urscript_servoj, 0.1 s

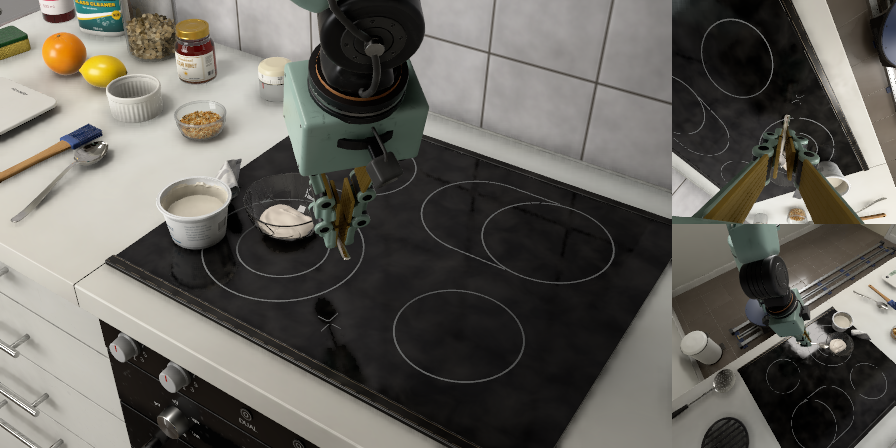R joints 21 38 103 34 36 80, 824 -187 1021, 24 26 -93, -77 63 -2, 7. Torso joints 164. Camera 201 -635 1606, 65 47 -60, 58 -81 -1
servoj([0.3694, 0.6649, 1.8009, 0.6004, 0.6301, 1.4039])
rq_move(245)
set_torso([0.164])

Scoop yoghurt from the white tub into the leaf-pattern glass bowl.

servoj([0.2671, 0.6483, 1.7296, 0.2747, 0.7068, 1.6199])
rq_move(255)
